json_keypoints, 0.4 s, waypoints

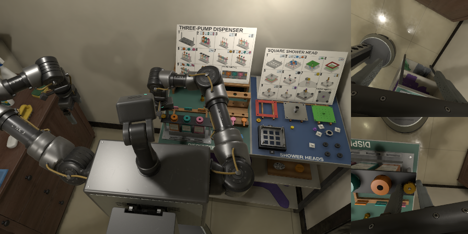R 505 55 993, 1 1 -100, -25 97 0, 28. L 380 420 1166, 0 0 -100, 99 16 0, 110. Base. Camera -260 -150 2057, 58 11 -81, 11 -99 -6
{"right": {"points": [503.9, 54.5, 1112.5, 510.7, 32.0, 992.4, 498.7, 78.6, 992.7]}, "left": {"points": [380.3, 420.3, 1286.0, 444.7, 430.6, 1166.1, 316.3, 410.3, 1165.9]}, "base": [0.0, 0.0, 0.000]}

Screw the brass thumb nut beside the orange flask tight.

{"right": {"points": [503.7, 54.2, 1113.3, 513.0, 30.2, 993.1, 495.7, 80.0, 993.4]}, "left": {"points": [380.1, 420.1, 1286.3, 444.5, 430.4, 1166.4, 316.1, 410.1, 1166.2]}, "base": [0.1, 0.0, 0.000]}
